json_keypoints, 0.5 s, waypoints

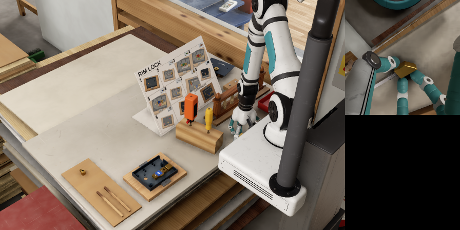R 358 -198 16, 0 0 -100, 100 1 0, 27, tips 0 -21 146, 113 -37 129, 13 17 147, -12 17 147, -113 -37 129. Base. Camera -429 1007 1303, 54 -54 -64, -71 -71 0
{"arm": {"points": [357.7, -198.3, 135.6, 334.1, -198.1, 15.6, 380.9, -197.5, 15.5], "thumb": [0.0, -21.2, 146.4], "index": [113.1, -37.0, 128.9], "middle": [12.8, 17.3, 146.8], "ring": [-12.5, 17.5, 146.7], "little": [-113.2, -36.9, 128.8]}, "base": [0.0, 0.0, 0.000]}

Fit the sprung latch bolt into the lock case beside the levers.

{"arm": {"points": [358.4, -197.3, 135.5, 339.3, -197.2, 15.5, 377.3, -196.6, 15.5], "thumb": [0.0, -16.1, 146.4], "index": [113.3, -37.1, 128.7], "middle": [9.7, 13.2, 146.8], "ring": [-9.5, 13.4, 146.7], "little": [-113.1, -36.4, 128.9]}, "base": [-0.1, -0.2, 0.000]}
